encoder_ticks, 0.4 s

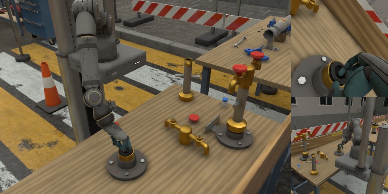R joints 50 57 6 89 71 23 -113, 475 -292 70, 0 0 -100, 100 3 0, 8, tips 14 25 91, 15 54 92, 5 36 62. Torso joints 583. Base. Camera 1018 -743 727, -58 62 -53, 74 67 -3
2614,2699,2118,3065,2852,2312,760,8,14,25,91,15,54,92,5,36,62,583,0,0,2048

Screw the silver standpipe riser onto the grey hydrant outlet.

2594,2632,2099,3104,2816,2343,804,8,15,25,91,15,53,92,5,36,62,584,0,0,2048
